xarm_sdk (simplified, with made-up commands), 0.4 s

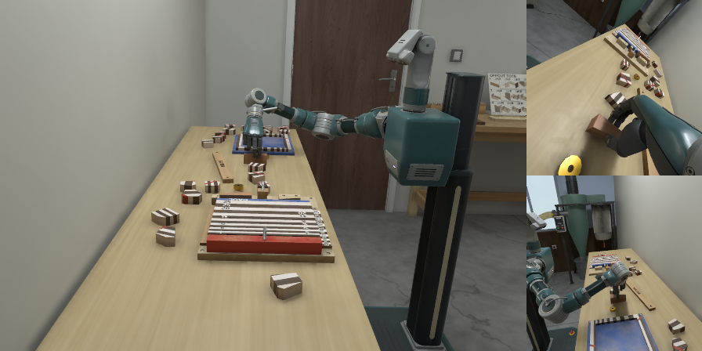R 542 -275 862, 1 0 -100, 2 100 0, 18, tips 15 31 124, 24 64 125, 6 63 125, -10 41 64, -21 39 58. Base. Camera 545 1361 1316, -2 -95 -32, -100 1 3
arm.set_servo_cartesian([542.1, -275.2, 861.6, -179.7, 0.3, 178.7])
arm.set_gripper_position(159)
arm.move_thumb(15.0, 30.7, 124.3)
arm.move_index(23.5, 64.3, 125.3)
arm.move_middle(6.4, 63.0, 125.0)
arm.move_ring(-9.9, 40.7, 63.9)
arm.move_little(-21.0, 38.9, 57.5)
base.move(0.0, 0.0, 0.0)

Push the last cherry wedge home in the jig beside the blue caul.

arm.set_servo_cartesian([541.1, -267.8, 906.7, -179.7, 0.4, 178.7])
arm.set_gripper_position(26)
arm.move_thumb(16.0, 44.3, 119.8)
arm.move_index(22.5, 56.3, 123.4)
arm.move_middle(6.3, 55.0, 122.2)
arm.move_ring(-9.9, 40.7, 59.5)
arm.move_little(-20.0, 39.4, 54.6)
base.move(0.0, 0.2, 0.0)
